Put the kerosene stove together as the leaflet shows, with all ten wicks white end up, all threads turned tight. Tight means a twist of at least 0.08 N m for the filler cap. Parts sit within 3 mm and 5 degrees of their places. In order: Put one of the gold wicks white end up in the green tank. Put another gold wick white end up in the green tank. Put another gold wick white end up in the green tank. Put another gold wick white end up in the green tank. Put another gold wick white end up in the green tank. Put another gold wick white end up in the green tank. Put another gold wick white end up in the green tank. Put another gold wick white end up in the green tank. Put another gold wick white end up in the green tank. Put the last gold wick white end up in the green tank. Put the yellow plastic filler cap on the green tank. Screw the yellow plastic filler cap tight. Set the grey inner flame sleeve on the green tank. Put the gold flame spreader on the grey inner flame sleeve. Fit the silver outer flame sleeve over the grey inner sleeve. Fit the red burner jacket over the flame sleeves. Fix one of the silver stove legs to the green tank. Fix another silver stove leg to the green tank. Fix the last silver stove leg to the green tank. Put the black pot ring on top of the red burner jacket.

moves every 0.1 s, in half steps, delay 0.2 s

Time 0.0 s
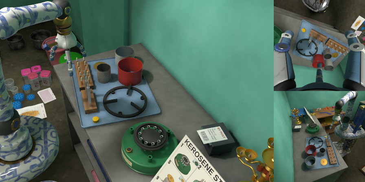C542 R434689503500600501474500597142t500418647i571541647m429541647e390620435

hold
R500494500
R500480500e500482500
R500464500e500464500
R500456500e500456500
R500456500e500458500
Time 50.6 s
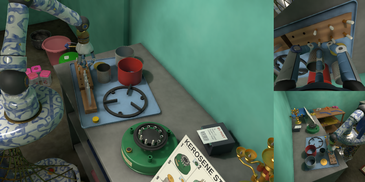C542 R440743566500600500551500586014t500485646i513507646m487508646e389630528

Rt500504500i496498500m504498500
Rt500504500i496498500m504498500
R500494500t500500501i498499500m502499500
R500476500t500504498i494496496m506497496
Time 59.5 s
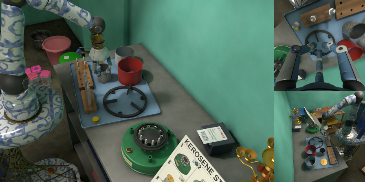C542 R463714522503600501546498589016t500483646i514508646m486508646e395611495

R435498584500464502500e479502512
R435504584500464502500e480506522
R435512584502464500500e480508528
R437520580502464500500
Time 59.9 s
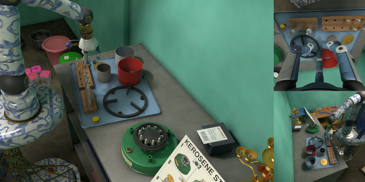C542 R449714540503600502520498598016t500483646i514508646m486508646e390612497

R441538576500466500500
R448554567500472500500
R462568550502480502500
R477576530502486502500
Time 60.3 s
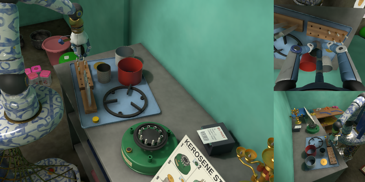C542 R435720557503600502494498600016t500483646i514508646m486508646e386615507

R489562515m499500500
R496540504502498500500
R500520498
R502506498
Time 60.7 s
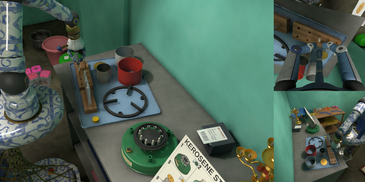C542 R430734564502600502486498599016t500483646i514508646m486508646e387620515

hold
hold
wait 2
R500510500
R500522500
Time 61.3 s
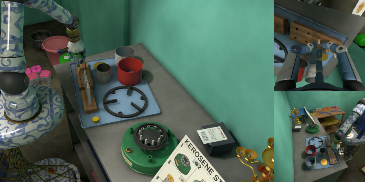C542 R430736563502600503486497599017t500483646i514508646m486508646e388620516

R502530500e502514520
R502532500t500502500i498499500m502499500e502516522
R500528500t500504500i496498500m504498500
R500520500t500504500
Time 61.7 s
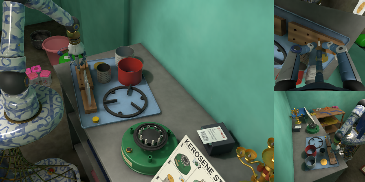C542 R431741563502600503486497599017t500484646i514508646m486508646e388623520

R500510500t500504500i496498500m504498500
Rt500504500i496497500m504498500
Rt500504500i496497500m504498500
R500496500t500505500i496497500m505497500
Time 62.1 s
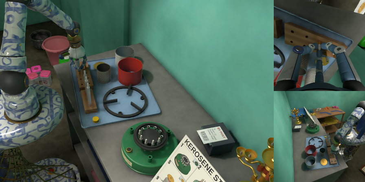C542 R431745563502600503486497599007t500488646i510506646m490506647e389624521

R500474500t500503498i496498497m504497497
R502450498500502500500t500507496i490494493m510494493
R512430483500506500500t500512492i484491488m516491488
R527422465500510500500
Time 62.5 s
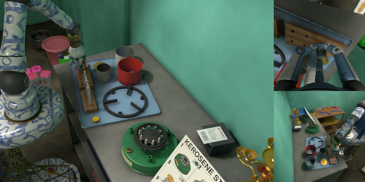C542 R431741564502600503486497599004t500490647i509505647m491505647e388622518

R551430439500518500500i485492490
R573444415498524500500e515474448
R583460402498528502500e520482458
R585472398498532500500e525488468
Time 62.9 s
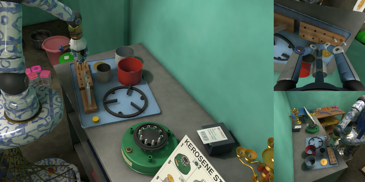C542 R439726554502600504496496600002t500491646i508504646m492504646e390615505

R587480396498532500500e528494475
R587484394500532500500e531498485
R589486395500532498500
R589484395498532498500
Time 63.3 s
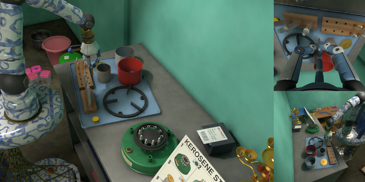C542 R458720531502600503519497598002t500491646i508504646m492504646e396613499

R587484396498532500500
R587484396498530500500
R589484395498530498500e557522513
R589484395498532498500e565528512
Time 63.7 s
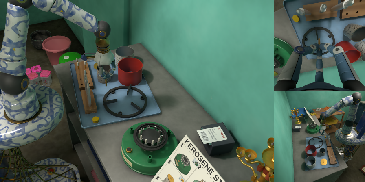C542 R477716509502600503542497591002t500491646i508504646m492504646e406615499

R587484398498532498500e573532503
R587484396500530498500e578536493
R587484396500530498500e583542484
R587484396500532498500e586546474
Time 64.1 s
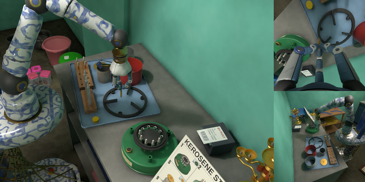C542 R497713486503600501562497578002t500491646i508504646m492504646e423622500

R587484398500532498500e587550462
R587484398500530498500e588558450
R587486396498532498500
R585488398498530498500
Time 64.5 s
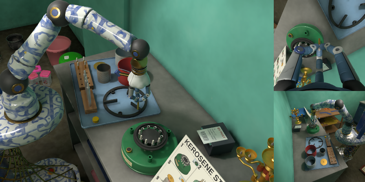C542 R516709463503600501579497562002t500491646i508504646m492504646e442634491

R574496413500526498500
R560508430500522496500
R537518460500512496500
R515522487
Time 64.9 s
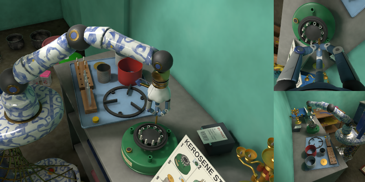C542 R533707442502600499590498544002t500491646i508504646m492504646e458650473

R504516500500502498500
hold
R500502500
hold
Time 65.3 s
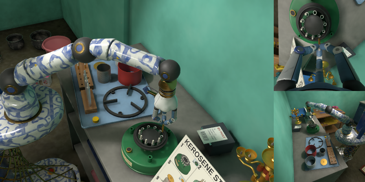C542 R536711439504600499592497540002t500491646i508504646m492504646e459653471

Rm514491491
hold
R500500500
hold
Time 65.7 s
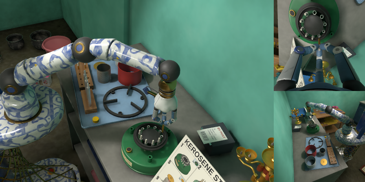C542 R536712439504600499592497540002t500491646i508504646m492504646e459652472

R500502500
R500508500
R500514500
R500516500498500502500
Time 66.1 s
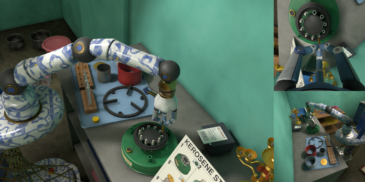C542 R536712439504600499592497540002t500491646i508504646m492504646e459652472

R500516500
R500518500
R500518500
R500516500
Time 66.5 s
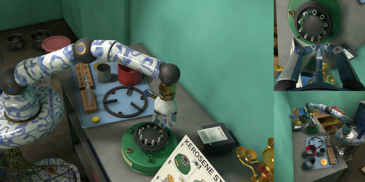C542 R536716439503600498592498540002t500491646i508504646m492504646e460654472

R500514500
R500520500
R500528500
R500538500e507514511
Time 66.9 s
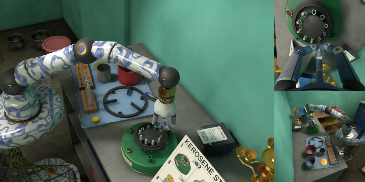C542 R536721439503600498592498540002t500491646i508504646m492504646e460655473

R498544500
R500538500
R500526500t500509495i489494493m511493493
R500516500t500503499i496498498m504498498
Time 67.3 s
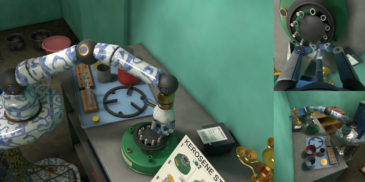C542 R536729439503600498592498540002t500491646i508504646m492504646e462658475

Rt500499500i501500500m499500500
Rt500499500i501501500m499501500
R500500500t500498500i501501500m499501500
Rt500498499i502501499m498501499
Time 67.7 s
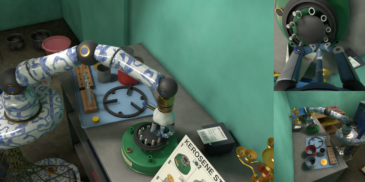C542 R536731439503600498592498540005t500489646i509505646m491505647e462658475

Rt500496500i503502500m497502500
Rt500497500i503502500m497502500
Ri503502500m497502500
Rt500498500i502501500m498501500
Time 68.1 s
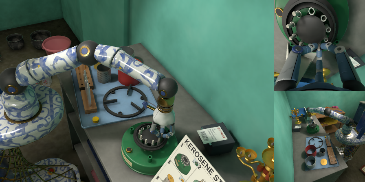C542 R536731439503600498592498540012t500486646i512507646m488507646e462658475

hold
hold
Ri501500501
hold
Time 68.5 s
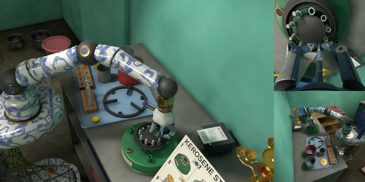C542 R536731439503600498592498540016t500484646i513508646m486508646e462658475

R500486500
R500468500
R496458504500498500500
R491456511500496500500
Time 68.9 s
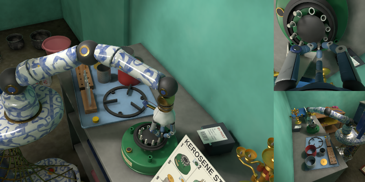C542 R536727439503600498592498540016t500484646i514508647m486508646e461657475

R479462530500490502500
R463472554500484502500
R448486571500478500500e456444570
R441496582500476500500
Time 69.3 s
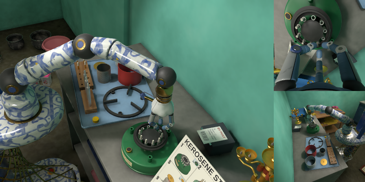C542 R532720445503600499589498547016t500484646i514508647m486508646e457649480

R440502586500474502500
R438506586500474504500
R438508586500474502500
R440508586500474502500e442464546
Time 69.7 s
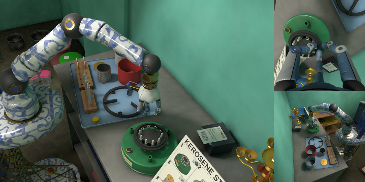C542 R518720464503600499578498563016t500484646i514508647m486508646e444637494

R440506586500474502500e444470541
R440506586498474502500
R440508586500474502500
R440508586500472502500
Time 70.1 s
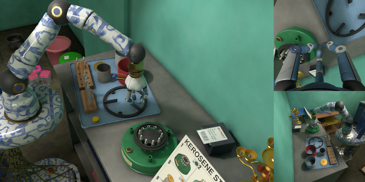C542 R505722483503600499564499577016t500484646i514508647m486508646e430629503

R440508586500472502500
R440506586500474502500e450482521
R439506584500474502500
R440508586500474502500
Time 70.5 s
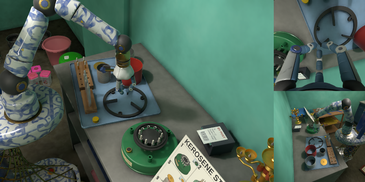C542 R491724501503600500547499588016t500484646i514508647m486508646e418623507

R439508584500474502500
R439506584500474502500
R440506586500474502500e461498516
R440508586500474502500
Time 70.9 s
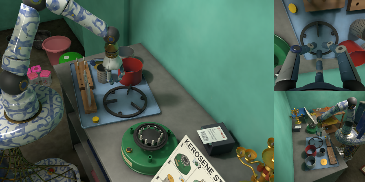C542 R478725520502600500528500596016t500484646i514508647m486508646e408620509

R440508586500474502500
R440508586500474502500
R440508586500474502500
R440508586502474502500e472508523
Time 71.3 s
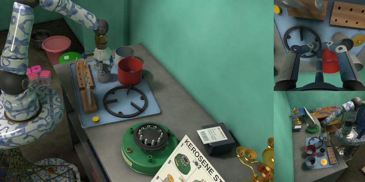C542 R464727539501600499509501600016t500484646i514508647m486508646e401621513

R440508586502474502500
R440506586500474502500
R441508584500474500500
R441510584502474500500
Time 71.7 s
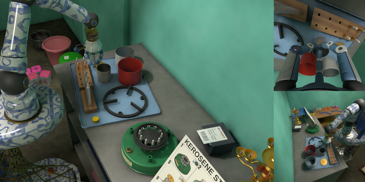C542 R451729558500600499489501599016t500484646i514508647m486508646e395623518

R445514577502476502500
R454520566500480502500e485524532
R470522543500486502500e488520527
R486522519502494500500
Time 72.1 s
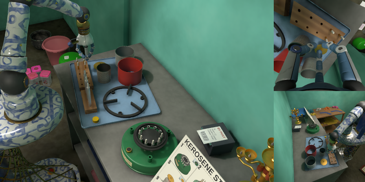C542 R439732574500600499471501596016t500484646i514508647m486508646e391627524

R496516504502498500500
R500508500
hold
hold
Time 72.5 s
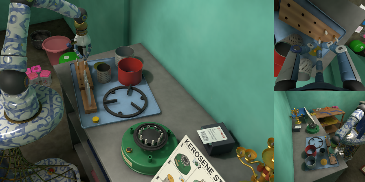C542 R437736577500600499468500595016t500484646i514508647m486508646e391629527

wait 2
R500510500
R500522500
R500532500
R502534500502500500500t500502501i497499500m501499501
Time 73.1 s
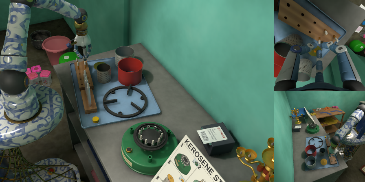C542 R437737577500600500468500595016t500484646i514508647m486508646e391630528

R502528500t500504501i495497500m503498501
R500520500t500504500m504498500
Rt500506500i495497500m505497500
R500504500t500506500i495497500m505497500
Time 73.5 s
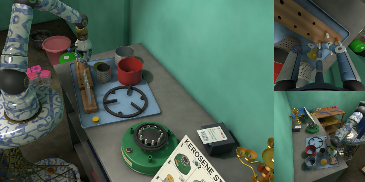C542 R437744577500600500468500595011t500486647i511506647m488507647e393633530

Rt500505500i495497500m505497500
R500496500t500503498i495497497m505497497
R500478500t500507495i489494492m511494492
R502456498t500512493i483491488m517491488
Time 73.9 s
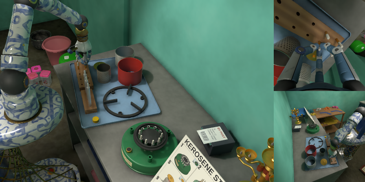C542 R437745577500600500468499595004t500490648i509505648m491505648e393633530

R509434487500504500500t500512492i483491488m517491488e487474473
R520424472500508500500t500512493m516491489
R539430446500514500500i484491489
R559442420498522500500
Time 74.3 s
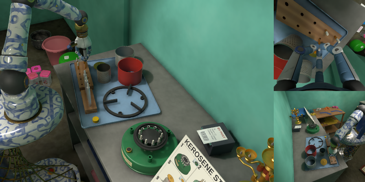C542 R438734575500600501470499595002t500491646i507504646m492505646e391627524

R570458405498526500500
R573470401498528500500
R575478399498528500500e523486470
R575482397500528500500e524490476
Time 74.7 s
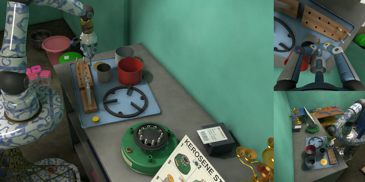C542 R453722555500600501489499599002t500491646i507504646m492504646e396620513

R575484397500528500500
R575486397498528500500
R575486399498528500500
R575484399498528498500
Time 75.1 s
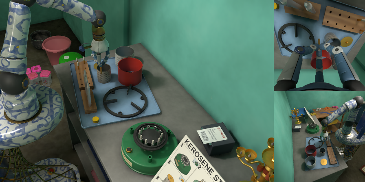C542 R468719536500600501508499600002t500491646i507504646m492504646e402618508

R575484397498528498500e544510494
R575486397498528500500e548516498
R575486401500528500500e556520493
R577484399500528498500e561522488
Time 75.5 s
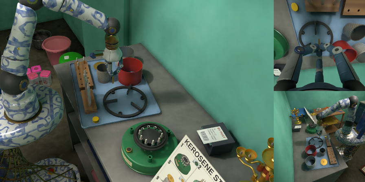C542 R487715510499600500531500595002t500491646i507504646m492504646e413620506

R575484397500528498500e565526484
R575486399500528498500
R575486399498528500500
R575484397498528500500
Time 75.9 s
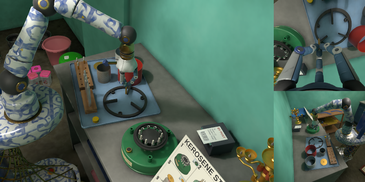C542 R504712488500600501551499586002t500491646i507504646m492504646e427626502

R575486399500528498500
R575486399500528498500e576552449
R575486399500528498500e577560439
R573490401500528498500e571566423
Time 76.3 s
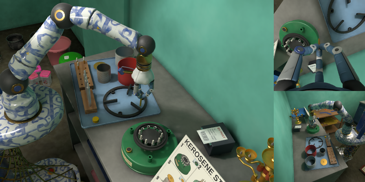C542 R520708466499600500568500573002t500491646i507504646m492504646e444636492

R563500416500524498500
R546510437500518498500
R527518465
R509522489500504498500
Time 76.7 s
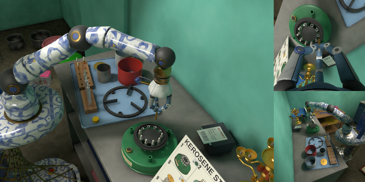C542 R533708449499600500579501561002t500491646i507504646m492504646e458651475

R502516500
R500508500500500498500
hold
R500500500
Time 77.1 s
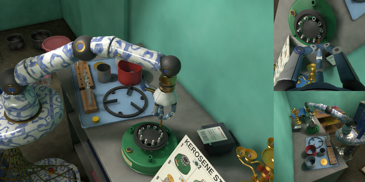C542 R535712446500600500581500559002t500491646i507504646m492504646e459652474

hold
hold
hold
R498506500500500498500
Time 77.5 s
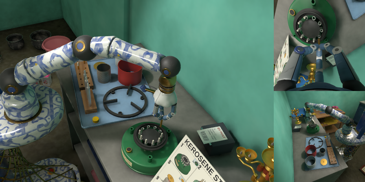C542 R535712446500600500581500559002t500491646i507504646m492504646e459652475

R498514500
R498516502500500498500
R500516500500500496500
R500516500
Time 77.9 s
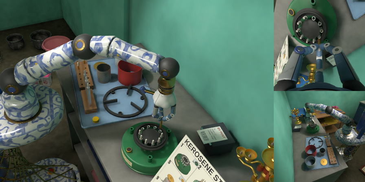C542 R535714446501600500581499559002t500491646i507504646m492504646e458652476

R500518500
R500518500
R500514500
R498518500
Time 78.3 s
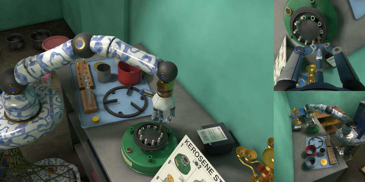C542 R535718446503600500581498559002t500491646i507504646m492504646e458652477

R500528500
R500538500t500511494i484492489m517491489
R500544500
R500538500e507516509
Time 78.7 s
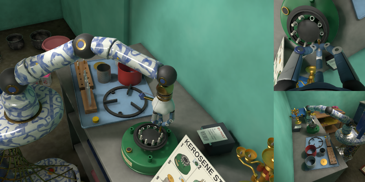C542 R535724446503600500581498559002t500491646i507504646m492504646e459653478

R500528500t500508496i488494493m513493492
R500516500t500503499i496498498m505498498
R500506500t500499500i501500500m499500500
R500502500i501501500m499501500
